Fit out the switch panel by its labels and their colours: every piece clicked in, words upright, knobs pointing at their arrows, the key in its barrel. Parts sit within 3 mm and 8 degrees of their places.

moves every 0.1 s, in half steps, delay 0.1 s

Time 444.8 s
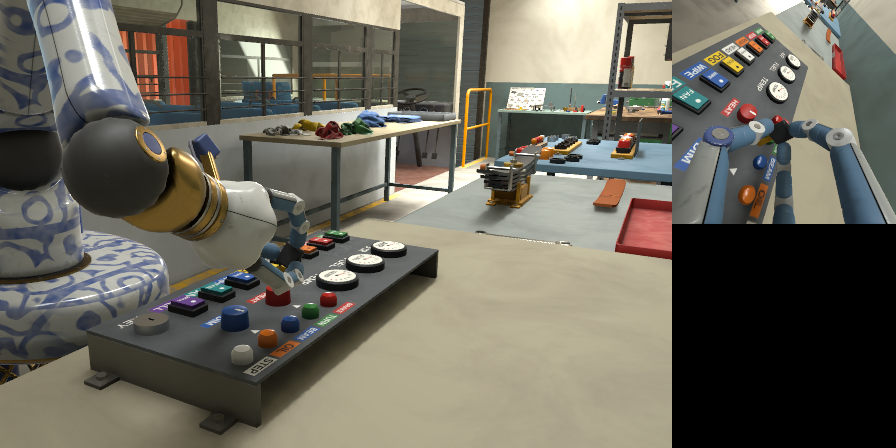C515 R488550407544548576589488456022t500478646i513507645m482510646e425467410

R398506481524488451500
R400506480524490454500t500507497i500499499m506493496
R402506484519492462500t500505498i504502501m504494497
R407508483514494468500e440540447
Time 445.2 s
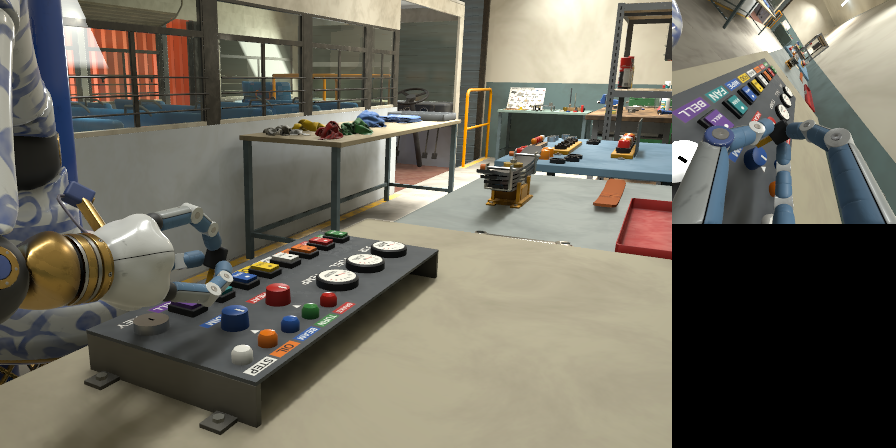C515 R465550403550514586582461459020t500478646i511505643m482510646e416475396

R422512487511496475500i500501500m505495497e434538452
R443518489510498483500e445536461
R469530495506498491500e471536469
R487536499i500501500m504494497
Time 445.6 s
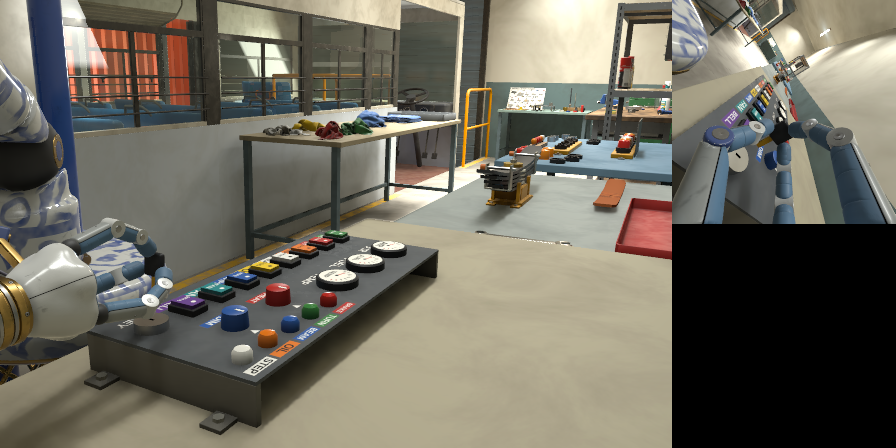C515 R450553400550499587575451456022t500478646i513507644m482510646e404483386

R497524500
Ri499500500
R500502500
hold
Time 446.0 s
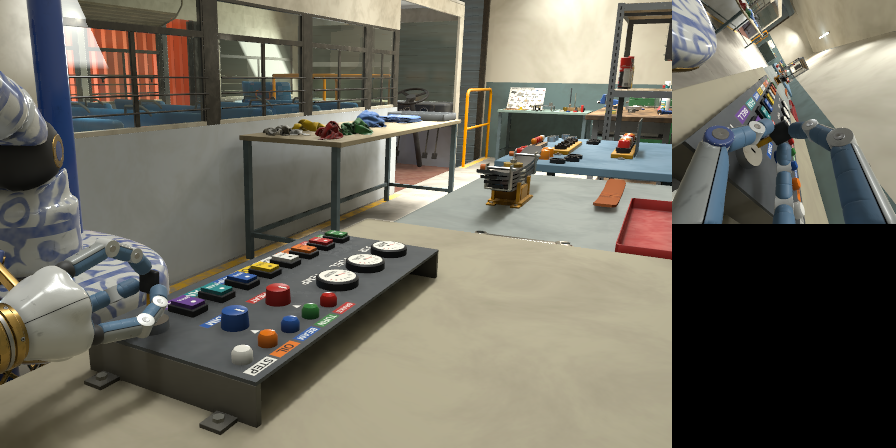C515 R449557400549498587575451457022t500478646i513507644m482510646e403487383

Ri501500500
R500498500
Ri499500500
hold
hold
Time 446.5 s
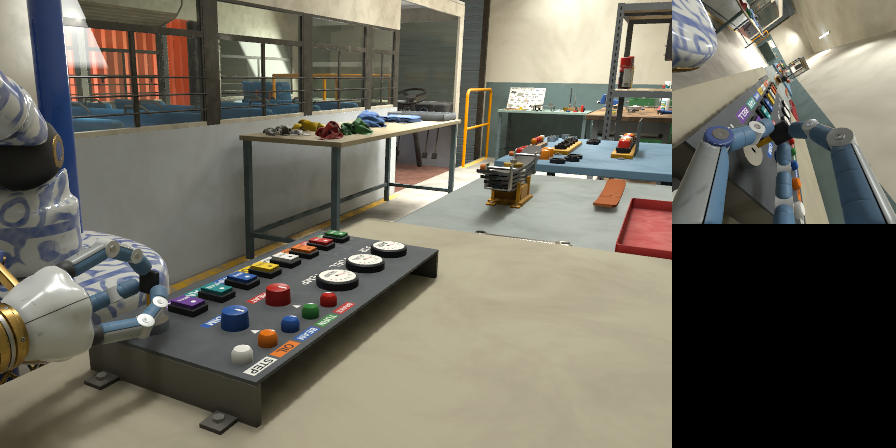C515 R449557400549499587576451457022t500478646i513507644m482510646e403487383

R500502497503502498500i501500500m504494498
R501506494508502497500e485520486
R501508494506502498500i499499500m505495498
R499506498e483510493
